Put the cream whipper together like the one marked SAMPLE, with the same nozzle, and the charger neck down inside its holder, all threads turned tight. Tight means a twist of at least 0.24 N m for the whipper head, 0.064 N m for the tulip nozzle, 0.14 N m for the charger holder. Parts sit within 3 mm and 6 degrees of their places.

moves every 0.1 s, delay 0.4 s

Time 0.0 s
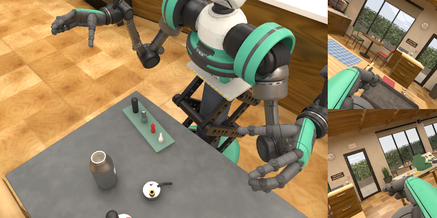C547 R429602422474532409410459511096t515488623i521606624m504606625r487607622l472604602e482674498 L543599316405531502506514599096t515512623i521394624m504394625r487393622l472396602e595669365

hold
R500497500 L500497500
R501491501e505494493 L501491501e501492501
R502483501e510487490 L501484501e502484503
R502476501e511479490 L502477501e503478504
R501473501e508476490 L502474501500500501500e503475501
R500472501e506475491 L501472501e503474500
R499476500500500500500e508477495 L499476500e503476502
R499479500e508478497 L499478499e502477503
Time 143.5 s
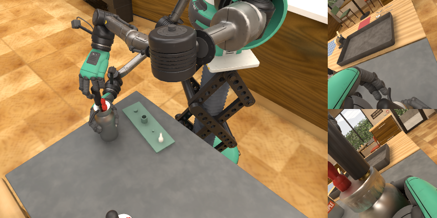C547 R450675391545526415412500453048t516514623i521576625m505577625r488582621l474587608e505640501 L445636399499600501520499598038t515480624i524426625m506426625r490460566l479461559e501569360

hold
hold
hold
Lt500499500i500501500m500502500e500495502
Lt500493500i500507500m500508500
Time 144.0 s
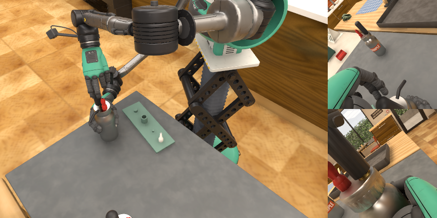C547 R450675391545526415412500453048t516514623i521576625m505577625r488582621l474587608e505639500 L445637399500600500472500596038t515480624i524426625m506426625r490460566l479461559e497564368

L499500500t500489500i500511500m500512500e499493504
L499500500500501500500t500489500i500511500m500507500e500492503
Lt500497500i500504500m500505500
L500501500500501500500t500495499i499503499m500505498
Lt502478492i498511496m500513494r500500498l500500498
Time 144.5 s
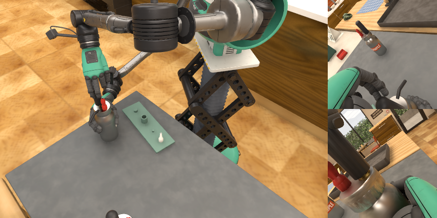C547 R450675391545526415412500453048t516514623i521576625m505577625r488582621l474587608e505640501 L445637399500600500473500596027t515474624i524432625m506433626r490460566l479461559e496562369

L500501500500502500500t504463483i497519493m499519490r500500497
L500501500500507500500t505459479i497522491m499521489l501500497
L499500500500515500500i496523491m499522489r500500497
L499500499500528500500r500500497l501500498
L499500499500540500500t505461480i495521492l500500498
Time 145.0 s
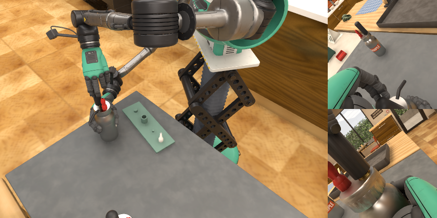C547 R450675391545526415412500453048t516514623i521576625m505577625r488582621l474587608e505639500 L445637399500600500475500597018t515469624i524436625m506437625r490460564l479460558e497561369

L499500499500548501500t505464483i497519493m496520491r500500497l500500498
L499500500500552501500t505468486i498517494m496518492l500500498
L500500500500554501500t505472489i498515495m497516493r500499497l500499498e533495467
L500499499500554500500t504476490i497512496m499513494l500499498
L500500499500554500500t503478492i497511497m499512495l500499498
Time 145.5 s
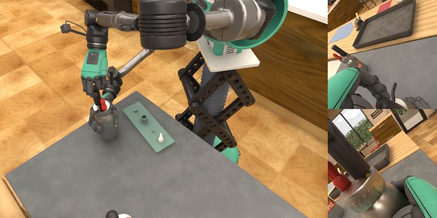C547 R450675391545526415412500453048t516514623i521576625m505577625r488582621l474587608e505639500 L445637399501600500530500595018t514470624i524436625m509436625r490460560l479460555e503558361

Rt502540491r499492498l501499500 L499500499500553501500t502480493i498510497m499511496r499499498
L499500499500551501500t501478492i498512496l500499499e538517473
L500500499500549501500t501475491i498513496m500512495
L499500499500544500500t501474490i498514495r500498499
L499500500500539500500t501473489i498515495m500513494
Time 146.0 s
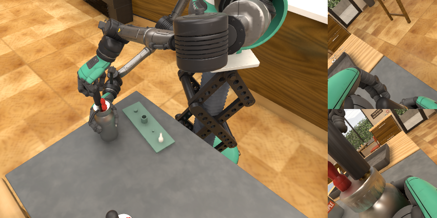C547 R450675391545526415412500453048t516514623i521576625m505577625r488582621l474587608e505640501 L445637399501600500596499528018t517470624i524436625m506438625r490459557l479459552e522559344

L499500500500536500500t500473489
L499500499500535500500e499501500
L498500499500535500500i497514495
L498500499500535500500
L499501499500540500500
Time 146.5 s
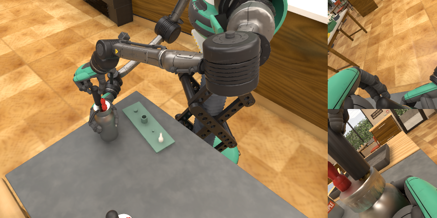C547 R450675391545526415412500453048t516514623i521576625m505577625r488582621l474587608e505640501 L445637399501600499588499453018t517470624i524436625m506438625r490457556l478458551e531564339

L500501500500546500500
L500502500500551499500e468511517
L499502501499554499500
L499502501499555499500
L500502501499555499500e460506534
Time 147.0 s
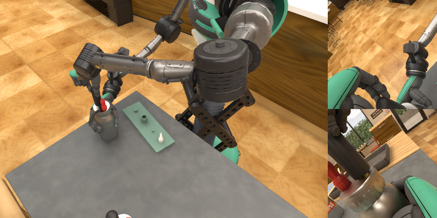C547 R450675390545526415412500453048t516514623i521576625m505577625r487582621l474587608e505639500 L445637399500600500537500407018t517470624i524436625m506438625r490457556l478458551e525570341

L501502501499555499500t499473489i498515495
L501502501498555499500
L501502500498555499500e470499539
L501502500498555499500
L500502500498553500500
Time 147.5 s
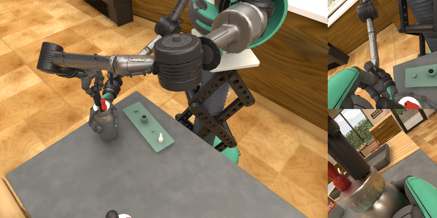C547 R450675391545526415412500453048t516514623i521576625m505577625r487582621l474587608e505639500 L445637399499600501443500418018t517470624i524436625m506438625r490457556l478458551e505573356

L500502500498550500500e487495523
L500502500497542500500
L500502500497530500500
Rr500492499l499499500 L500501500498517500500
hold
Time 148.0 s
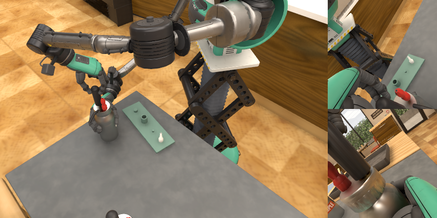C547 R450675391545526415412500453048t516514623i521576625m505577625r487582621l474587608e505640500 L445637399499600502400499498018t516469624i524436625m506437625r490457556l478458551e494572371

L500502499499502499500
hold
Rl500498501 Lt499473489
hold
Lt499486496i499507498m500507497
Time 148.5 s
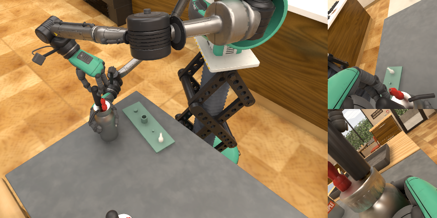C547 R450675391545526415412500453048t516514623i521576625m505577625r488582621l473587608e505640501 L445637399500600501404500527018t516470624i524436625m506438625r490457556l478458551e493571373

Rl500499500 Lt501500500i500500501m500501500
L500501500t501501500i500499500m500499500
L500501500499499501500t500501500i500498500m500498500
L500500499499495501500t500501500i500498500m500498500
L500499499499487500500t500502500i500497500m500497500
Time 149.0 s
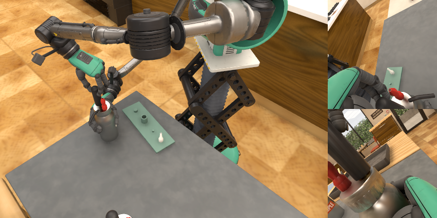C547 R450675391545526415412500453048t516514623i521576625m505577625r488582621l473587608e505640501 L445637399501600501404500527019t516471624i524436626m506437625r490457556l478458551e493571374

L499499499500475499500t500508500i499492500m500490500r500502504l500502502e502503497
L499498499500463500500t499509500m500492500l501503503
L500498499500454500500t499506500i499495500r500502507l500502505
L500499499501449500500t499502500e515503474
L500499498501447500500l500500502
